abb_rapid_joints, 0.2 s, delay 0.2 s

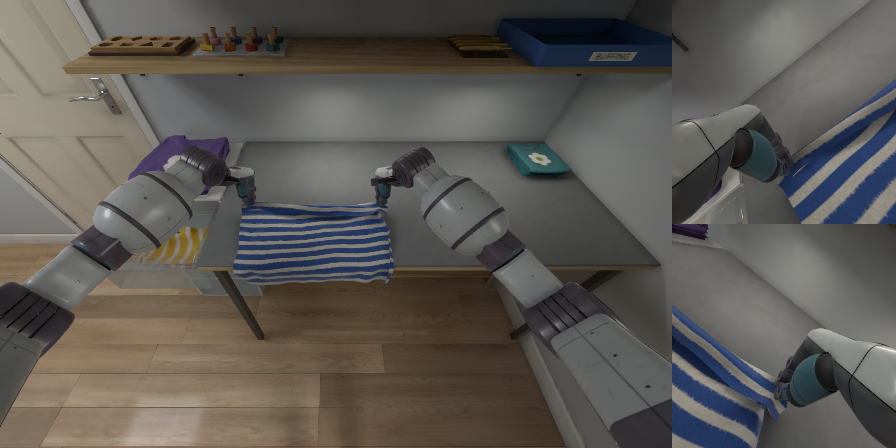R joints 57 29 -42 86 30 -67 27, 829 -159 858, 0 0 -100, 99 15 0, 0, tips 23 48 155, 30 59 154, 10 58 154. L joints 60 42 -45 84 44 -59 21, 828 296 859, -1 0 -100, -99 16 1, 0, tips 17 -51 153, 29 -58 153, 3 -61 155. Torso joints 521. Base. Head 0 49. Camera 164 0 1492, 66 0 -75, 0 -100 0
T_ROB_R: MoveAbsJ [57.3,28.8,-41.7,86.0,29.8,-67.4,27.1], vmax, fine, tool0;
T_ROB_R: g_MoveTo 0.0;
T_ROB_R: Set_thumb [23.5,47.8,154.7];
T_ROB_R: Set_index [30.3,59.2,153.8];
T_ROB_R: Set_middle [9.8,58.5,153.7];
T_ROB_L: MoveAbsJ [59.5,41.7,-45.2,83.7,43.9,-59.2,20.9], vmax, fine, tool0;
T_ROB_L: g_MoveTo 0.0;
T_ROB_L: Set_thumb [17.3,-51.2,153.5];
T_ROB_L: Set_index [29.4,-58.0,153.4];
T_ROB_L: Set_middle [3.0,-61.4,154.7];
Set_torso [520.6];
Set_base [0.0,0.0,0.0];
Set_head [0.0,48.7];

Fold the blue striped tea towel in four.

T_ROB_R: MoveAbsJ [58.9,27.5,-41.6,82.5,30.5,-66.4,25.6], vmax, fine, tool0;
T_ROB_R: g_MoveTo 0.2;
T_ROB_R: Set_thumb [27.1,91.0,134.0];
T_ROB_R: Set_index [28.0,35.6,141.9];
T_ROB_R: Set_middle [6.6,47.5,147.0];
T_ROB_L: MoveAbsJ [61.0,39.9,-45.3,80.3,43.9,-58.9,19.7], vmax, fine, tool0;
T_ROB_L: Set_thumb [26.2,-91.3,133.8];
T_ROB_L: Set_index [28.3,-35.2,141.8];
T_ROB_L: Set_middle [6.7,-49.4,147.9];
Set_head [0.0,48.6];
